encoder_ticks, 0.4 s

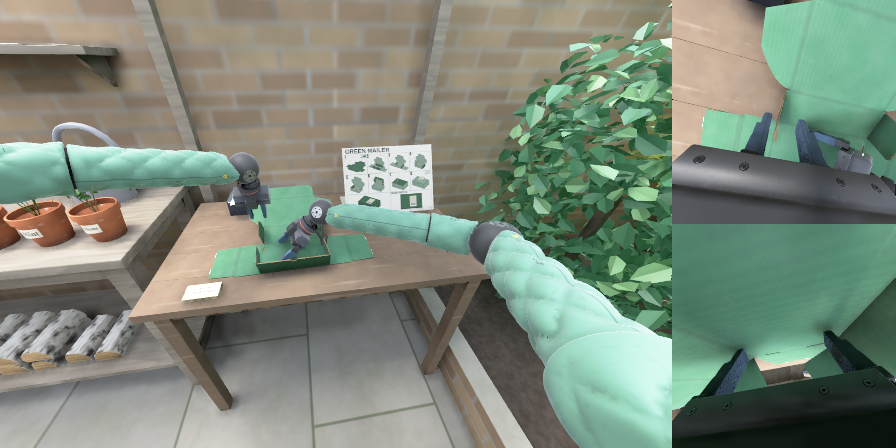R joints 72 30 -84 90 -76 49 -44, 814 84 818, -3 72 -69, -100 -4 0, 105. L joints 104 36 -112 94 -96 66 -118, 896 158 925, 30 1 -95, 4 -100 0, 34. Torso joints 604. Base. Head -9 34. Camera 147 -13 1381, 81 -12 -57, -15 -99 0
2864,2388,1092,3077,1186,2610,1543,105,3230,2456,771,3122,959,2803,710,34,604,0,0,2048,1951,2439

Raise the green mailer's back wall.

2862,2382,1079,3070,1172,2610,1548,105,3189,2410,792,2995,1122,2902,581,31,602,0,0,2048,1952,2439
